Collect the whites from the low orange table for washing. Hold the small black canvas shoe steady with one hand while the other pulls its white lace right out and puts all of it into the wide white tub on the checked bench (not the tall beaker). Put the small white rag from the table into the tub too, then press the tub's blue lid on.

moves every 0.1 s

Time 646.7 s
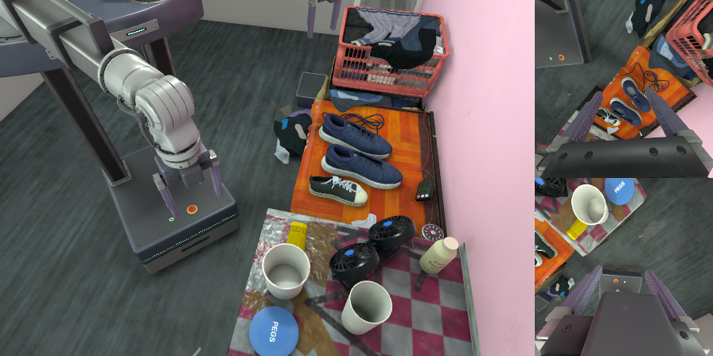C553 R466634339500600500415500447080e447571356 L543634500500600500585500553080e517571498

R499499500500500500494 L499499500500500500460
R499499502500499500500 L500499495501497500460
R499499506500497499500 L500499488502492500460
R499499513500495498500 L501499476503484499500
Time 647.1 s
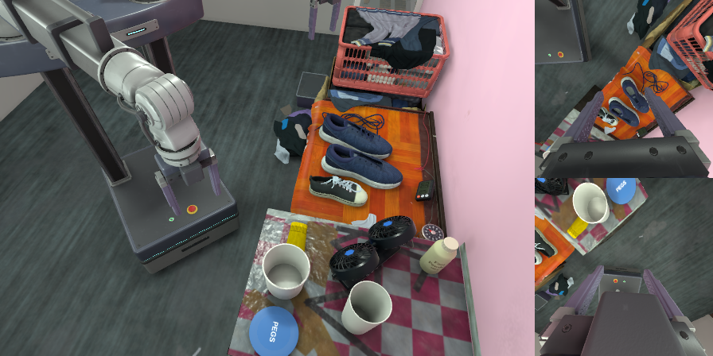C553 R465634341501600500416500445074e447571357 L543634497500600502581499558071e518571496

R498499521499492497500 L502498464505475498460
R497499528499489497500 L502498453506467497463
R496499531499487497500 L503498447506463497500
R497499531499487497500 L503497446506462496500
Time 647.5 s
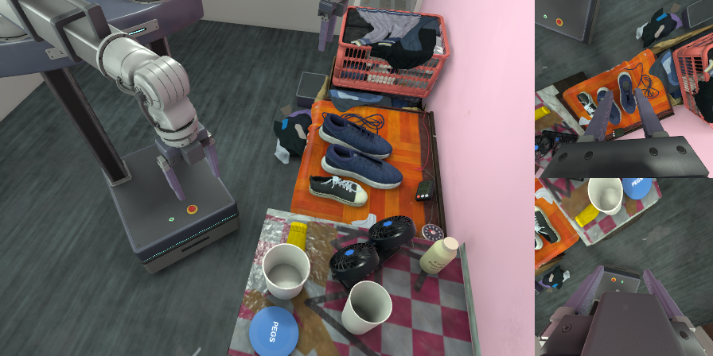C553 R465634352505600499426503433074e443571367 L544634479501599510548491587035e518571479

R497499532498487497500 L503497444507461495500
R497499532498488497500 L502496445507462493500
R497498533498487496500 L503496444506461492500
R496498532498487496500 L503496445506461491500
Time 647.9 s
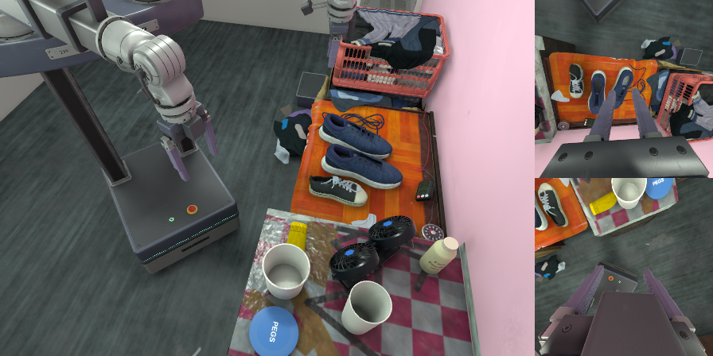C553 R464634365510599497438504421074e438571380 L545633457502598521497479598029e520571455

R497498531498487497500 L503495446506462491500
R497498532498488497500 L503495445506462490500
R497498532498487497500 L503495445506462489500
R496498532498487497500 L503494445506463487500
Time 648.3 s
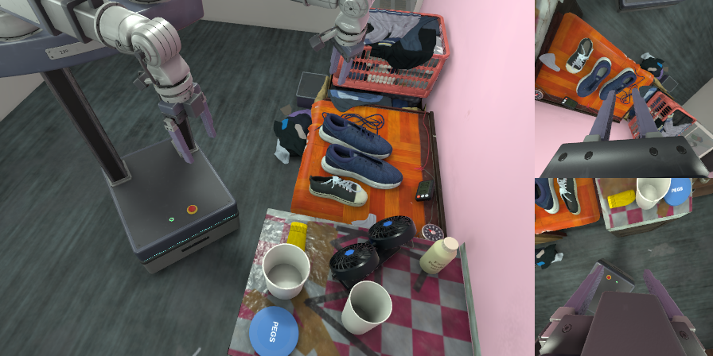C553 R463633377514599496454503411074e433571392 L547631435503595531447475581029e523571432

R497498532497487497500 L503494445506463486500
R497498531497488497500 L503494446505464486500
R497498530497489497500 L503494449505466486500
R497498524498491498500 L502494459504473488500
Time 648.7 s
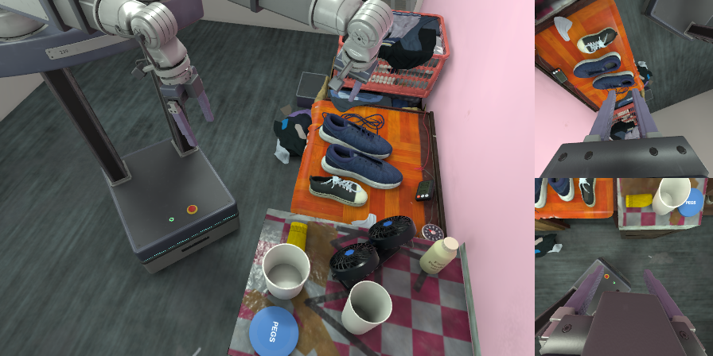C553 R462633389519598494468500405074e429571403 L548629414504592540412484545029e526571408

R498498517499493498500 L501496471503481491500
R499499510499496499500 L500497484501489495500
hold
hold
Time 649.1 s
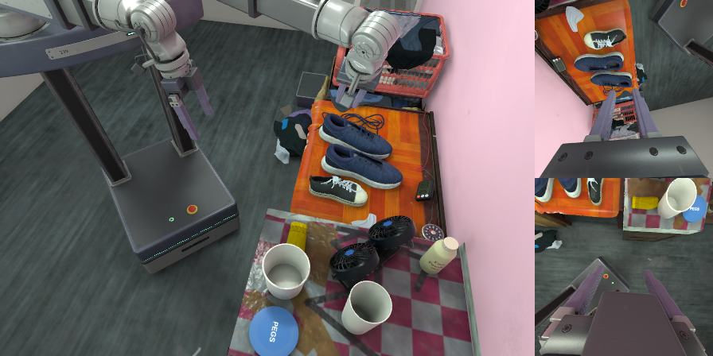C553 R462633393520598494473499404074e427571408 L548628408504591542406489533029e527571398

hold
L500499500500500500500
hold
R499502500 L500501500
R499506500e500507499 L499506500e499507500
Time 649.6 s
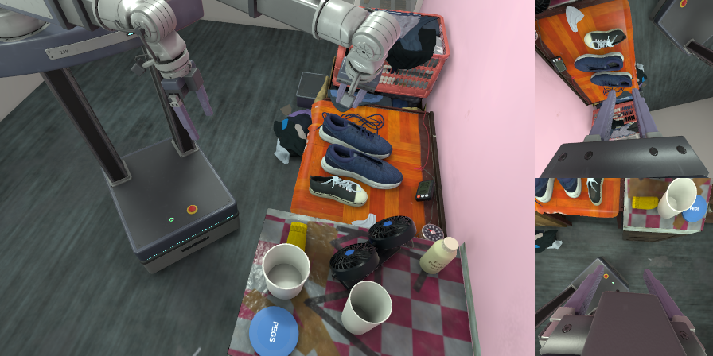C553 R462633393520598494473500404074e427571408 L548628408504591542406489533029e527571398

R499511500e500512499 L499511500e499512500
R500515500e500516499 L499515500e499516500
R500520500e501520499 L500520500e500520501
R500524500e501523499 L500524500e500523501
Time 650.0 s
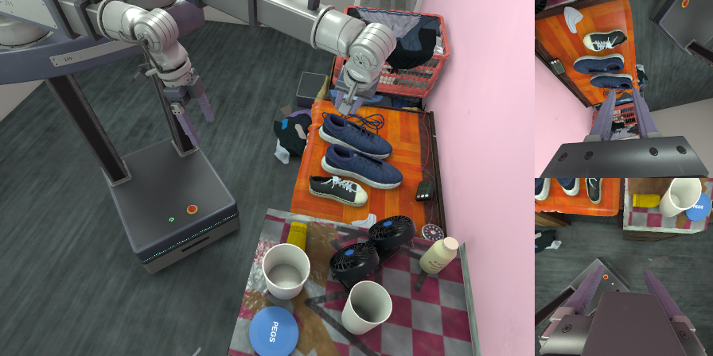C553 R462639393520598494473500404074e427577408 L548634408504591542406489533029e527577399

R499529500e502525498 L499529500e500525503
R499531500e503525498 L499531500e499525504
R499530500e502524498 L499530500e500524503
R499529500e501524499 L500528500e500524501
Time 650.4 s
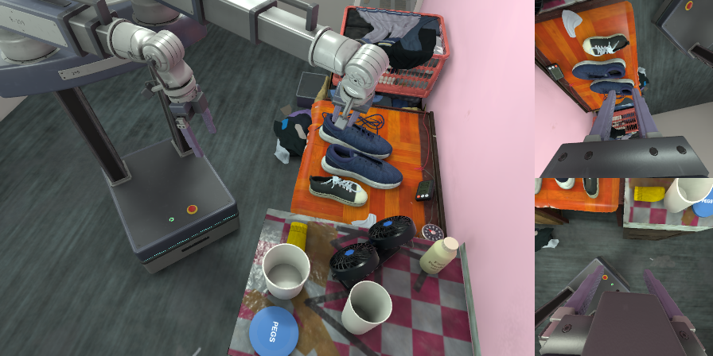C553 R462649393519598494473500404074e427588408 L548645408504591540406489533029e527588400

R499530500e501524499 L499528500e500524500
R500530500e501524499 L499528500e500524500
R500530500e501524499 L499528500e499524500
R500530500e500524499 L500528499e500524500
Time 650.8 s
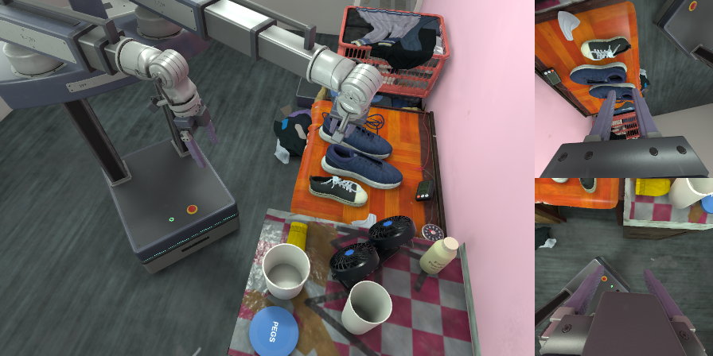C553 R462659393519598494473500404074e427598408 L548655408504591540406489533029e527598399

R499529500e500524499 L500528500e500524500
R499530500e500524499 L499528500e500524501
R499529500e500524499 L499528500e499524501
R500529500e500524499 L499528500e499524500
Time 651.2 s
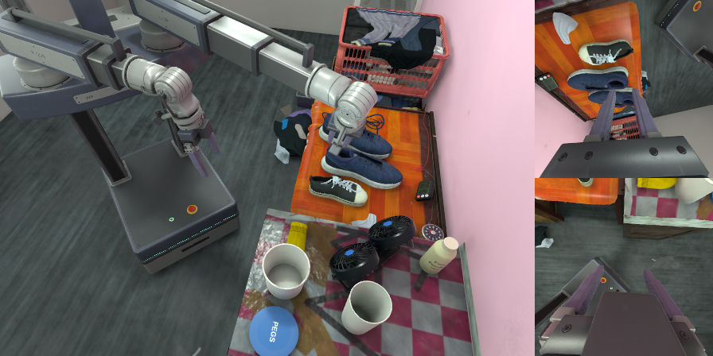C553 R462669393519598494473500404074e427608408 L548665408504591541406489533029e527608399

R500529500e500524499 L500528500e500524500
R500530500e501524499 L500528500e500524501
R499530500e500524499 L499528500e500524501
R499530500e500524499 L499529500e499524501
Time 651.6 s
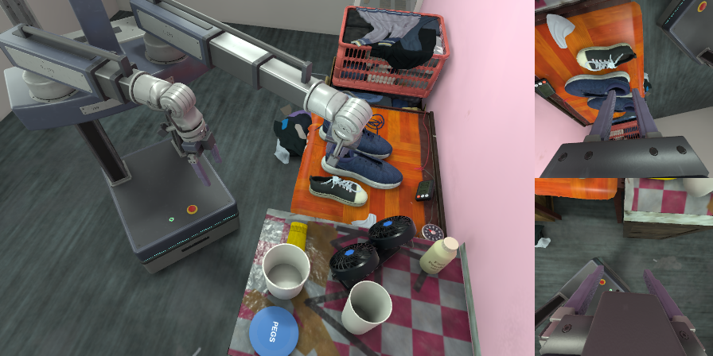C553 R462679393519598494473500404074e427618407 L548675408504591541406489533029e527618399

R499530500e500524499 L499528500e499524501
R500529500e500524499 L500528500e500524500
R500529500e500524499 L500528500e500524500
R499529500e500524499 L499527500e500524500
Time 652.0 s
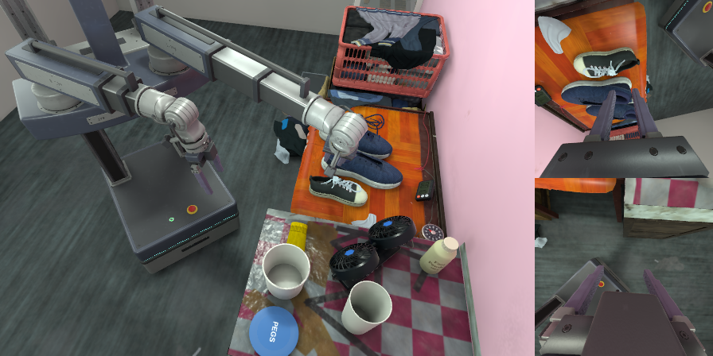C553 R462689393519598494473500404074e427628408 L548685408504591541406489533029e527628399

R499529500e500524499 L499527500e499524500
R499527500e499524499 L499526500e499524499
R500523500e498524500 L500522500e500524497
R500518500e498519500 L500517500e500519497
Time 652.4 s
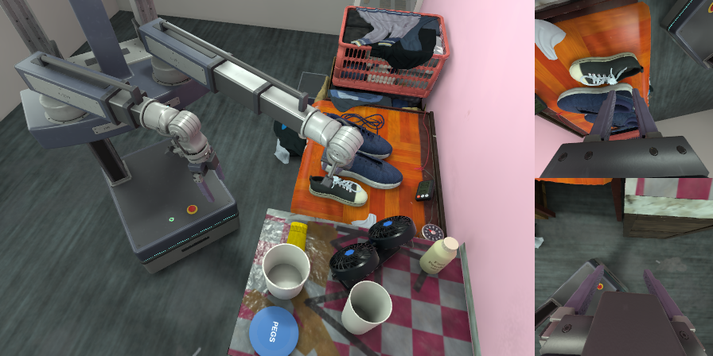C553 R462699393520598494473500404074e427637408 L548695408504591542406489533029e527637399

R500511500e499512500 L500510499e500512498
hold
hold
hold
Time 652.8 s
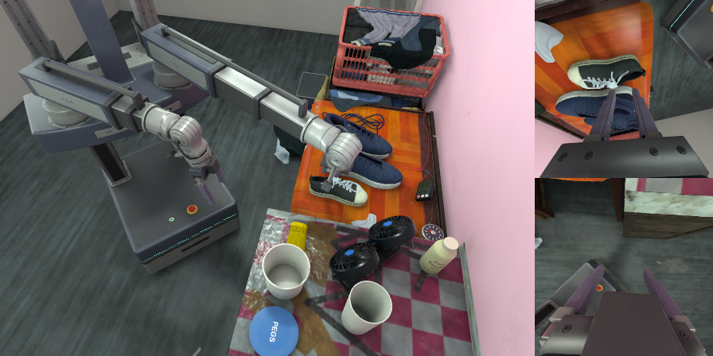C553 R462702393520598494473500404074e427641408 L548697408504591542406489533029e527641398

R499499500 L498497500501501499486
L497495500504503498500
L494491499507506496500
L492488499510508495500
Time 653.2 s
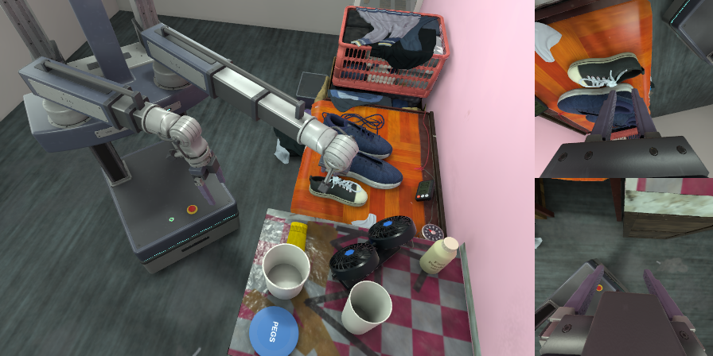C553 R462702393520598494473500404074e427640408 L547696408508588546407490536022e524640396

L491485499512509495500
L491483498512509495500
L493486498510507496500
L495489499507505497500
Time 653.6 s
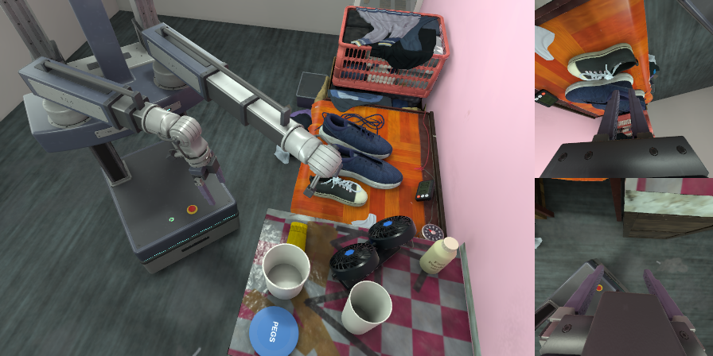C553 R462702393520598494473500404074e427640408 L544691407520580557411490545015e515640390

hold
hold
hold
R500500500
R500504500e500505499 L499504500e500505500
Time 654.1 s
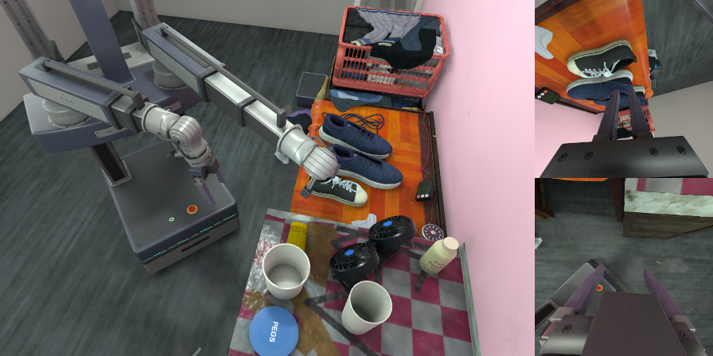C553 R462702393520598494473500404074e427640408 L544689407522578559412489546015e513640389

R500512500e500513499 L499511500e500513500
R500521500e501520499 L499521500e500520501
R499527500e502524499 L500527500e501524502
R499530500e502525499 L500530500e502525503
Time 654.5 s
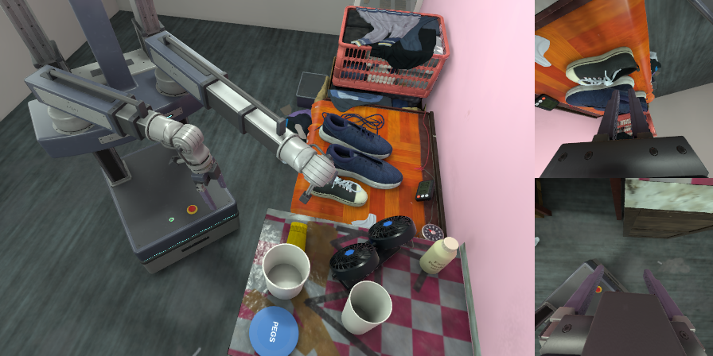C553 R462710393519598494473500404074e427647408 L543698407521578558412489546015e513647389

R500530500e502525499 L500528500e501525502
R500529500e501524499 L499527500e500524501
R500528500e500524499 L499525500e500524500
R499522500e497524500 L500520500e499524497
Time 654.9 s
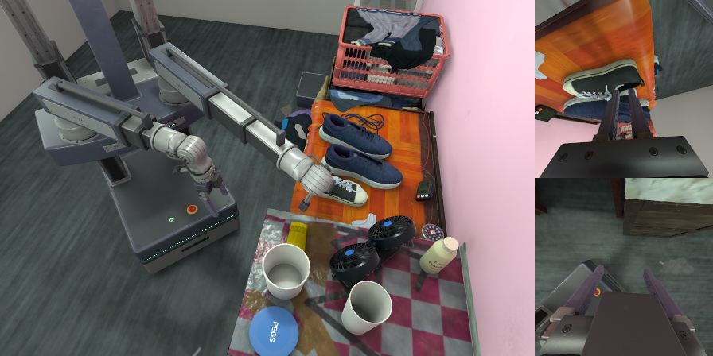C553 R462720393519598494473500404074e427657408 L543708407521578558412489546015e513657390

R499513500e497515500 L500511500e500515497
hold
hold
hold
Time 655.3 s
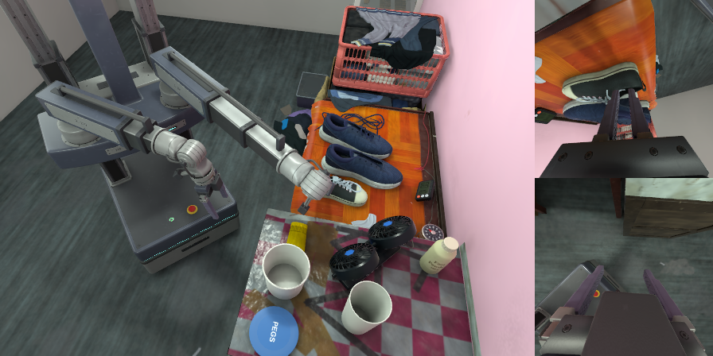C553 R462722393520598494473500404074e427661408 L543710407522578559412489546015e513661389

R500499500
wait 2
L499502500498500501500
L499505500496499501500
L499507501494499502500
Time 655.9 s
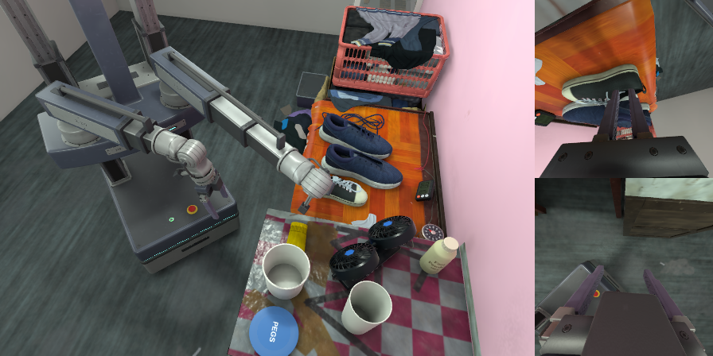C553 R462722393520598494473500404074e427661408 L543711408520580557412490546015e513661390

L499507501494499502500
L499505501496500502500
L499503500497500501500
L500501500
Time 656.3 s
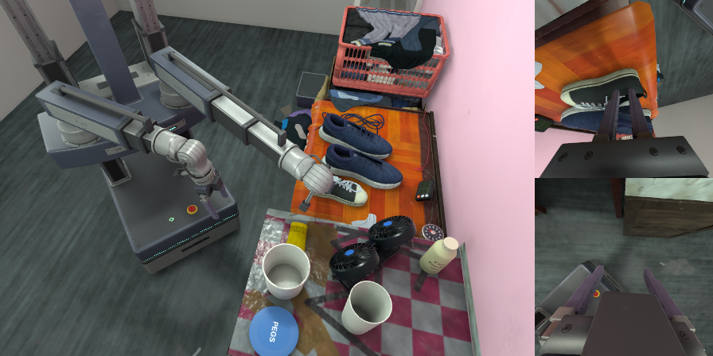C553 R462722393520598494473500404074e427661408 L543713408518583552412491546015e514661393

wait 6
L499499500500500500484
hold
hold
hold
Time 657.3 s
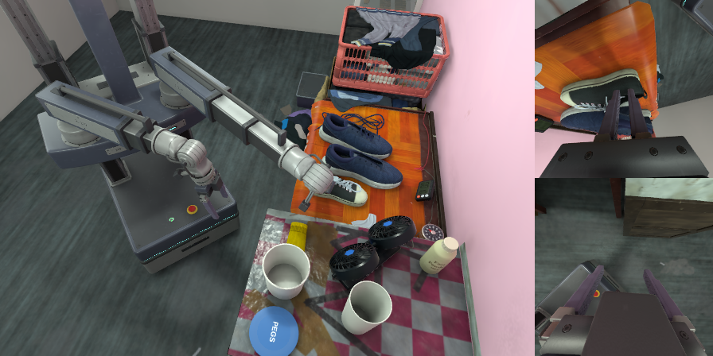C553 R462722393520598494473500404074e427661408 L543714408518584552412491546008e514661393

hold
hold
hold
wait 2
L501497499501499499500
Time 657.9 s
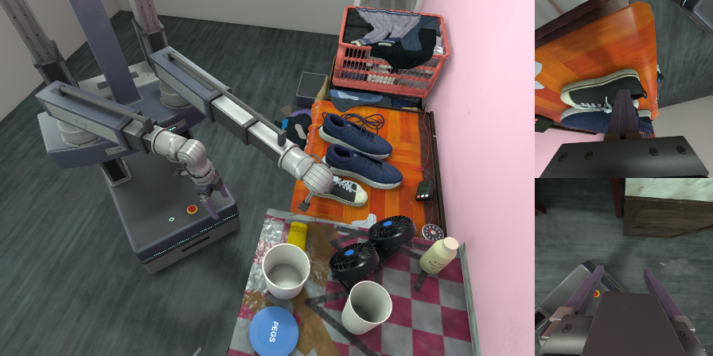C553 R462722393520598494473500404074e427661408 L543713408518584552412491546000e514661393

L501495498503498498500
L502494495504496497500
L504493494504494497500
L506495492502492497500
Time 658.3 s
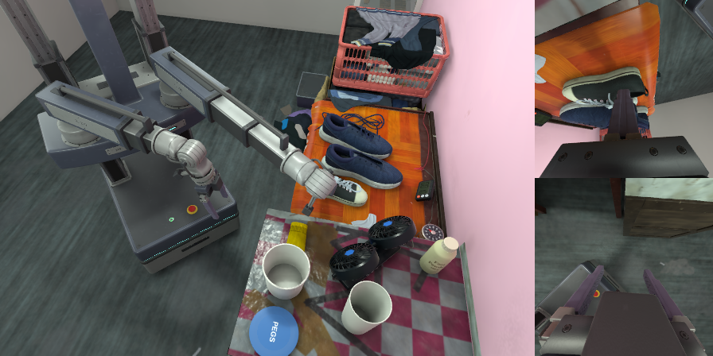C553 R462722393520598494473500404074e427661408 L544712406518580557409492540000e515661390

L508498491500491497500
L508501492498492497500
L508503494496493497500
L508504496495494498500
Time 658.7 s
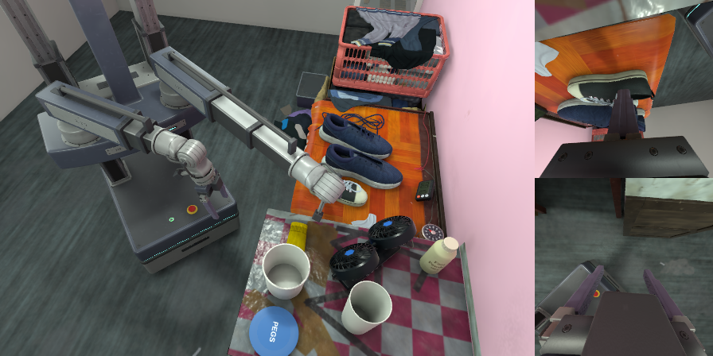C553 R462722393520598494473500404074e427661408 L548712403515582556405497530000e520661386

L508505497495494498500
L507504498495496498500
L504503499496497499500
L502501499
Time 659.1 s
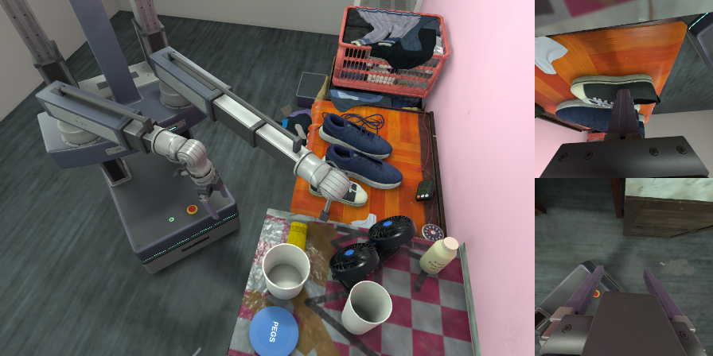C553 R462722393520598494473500404074e427661408 L550714402513585552403500525000e524661388

hold
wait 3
L500498502501500499500
L500497504
L501497506502500499500
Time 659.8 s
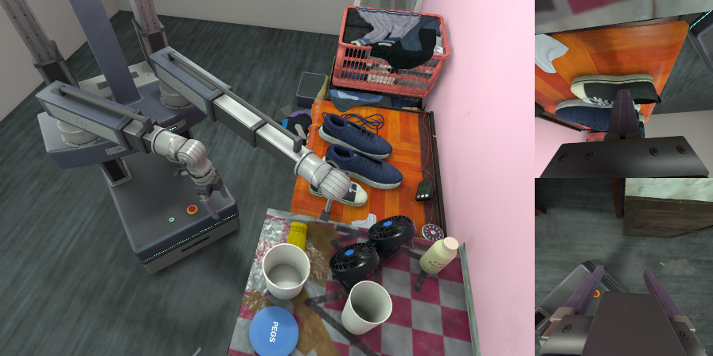C553 R462722393520598494473500404074e427661408 L550714403514584552403500525000e524661388

L501497506
hold
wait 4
L500499500500500500516
hold
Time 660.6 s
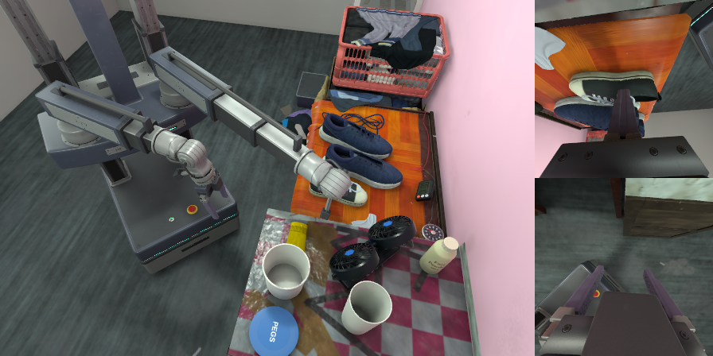C553 R462722393520598494473500404074e427661408 L551714404514584553403500525000e524661389

hold
hold
hold
hold
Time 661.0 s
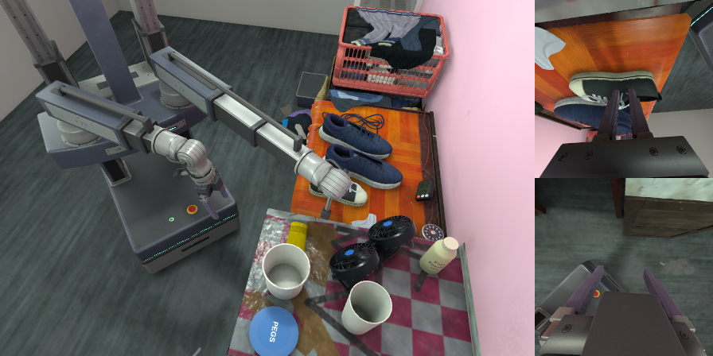C553 R462722393520598494473500404074e427661408 L551714404514584553403500525016e524661389

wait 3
L500499502
L500500504
L501499506
L501499506
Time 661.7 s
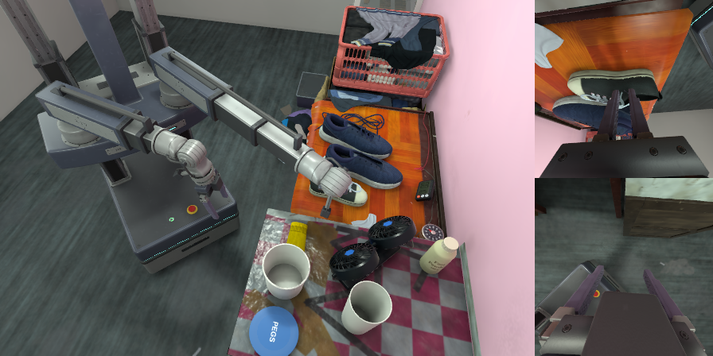C553 R462722393520598494473500404074e427661408 L551714406514584553403500525016e524661390

hold
hold
hold
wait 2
L499496499502500500500
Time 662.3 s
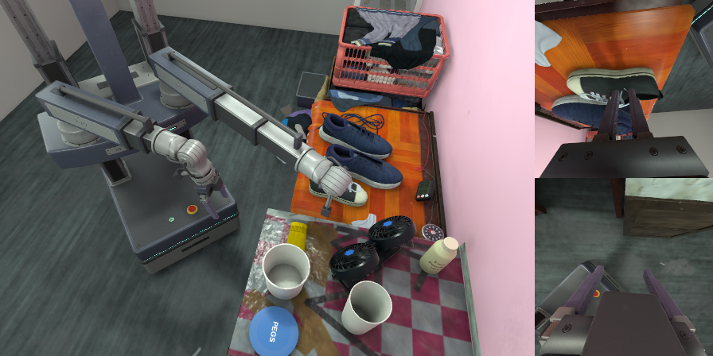C553 R462722393520598494473500404074e427661408 L551714406514584553403500525016e525661391

L499494498504500499520
L497494497503501497500
L495496499502501496500
L493498500500501496500
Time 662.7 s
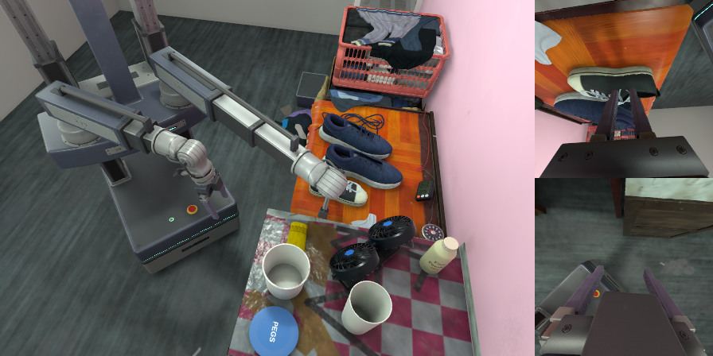C553 R462722393520598494473500404074e427661408 L550712406517581556403503526024e522661389

L494500501498501497500
L496503502496501498500
L498504502495501500500
L500504501495501500500
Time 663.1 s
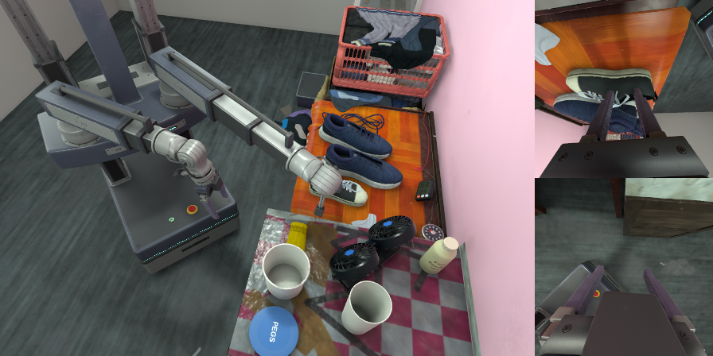C553 R462722393520598494473500404074e427661408 L549713406520583552404506527036e519661392

L500503501
L500501501498500500500
hold
hold
L501500500500500500491
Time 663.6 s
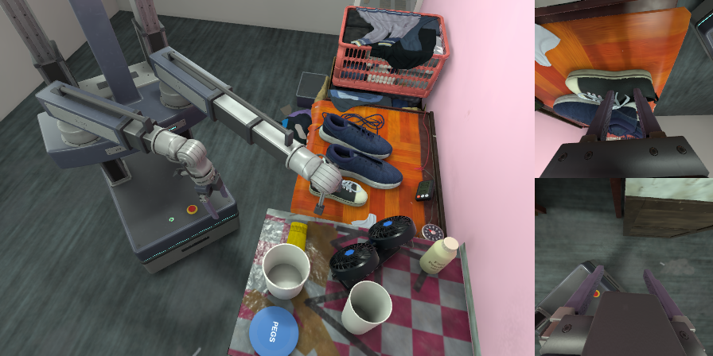C553 R462722393520598494473500404074e427661408 L549714407520584550404506527035e519661393

L502499500500500501483
L504499500501499502500
L505498500502499502476
L506498500502499502500
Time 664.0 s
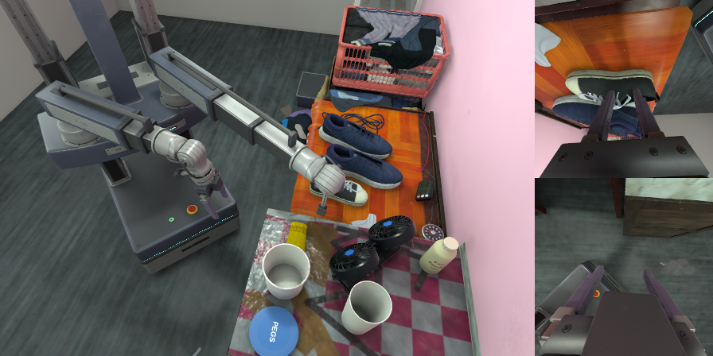C553 R462722393520598494473500404074e427661408 L550714407517584551404504526029e521661392

L504497500502499502500
L503498500501499502500
L502498500501500502500
hold
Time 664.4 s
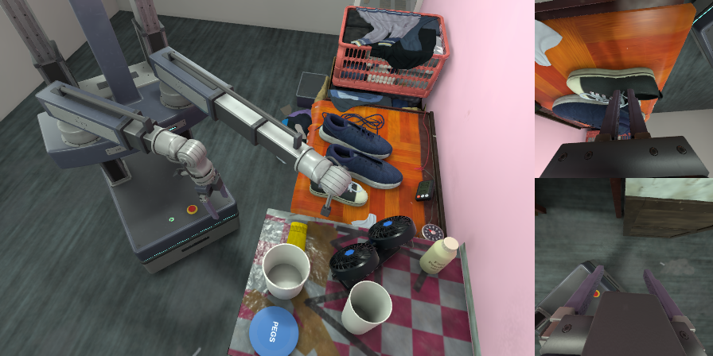C553 R462722393520598494473500404074e427661408 L552714407514584553403500525012e525661391

hold
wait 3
L500498502
L500498503501500499500
L501497503
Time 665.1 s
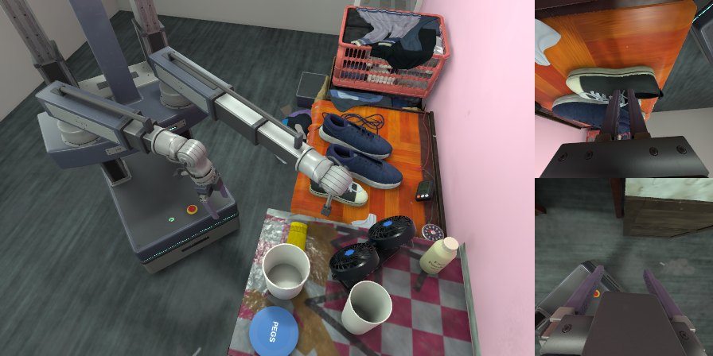C553 R462722393520598494473500404074e427661408 L552713407514583554403500525012e525661391

L501497502501500500500
L501498502501500500500
hold
hold
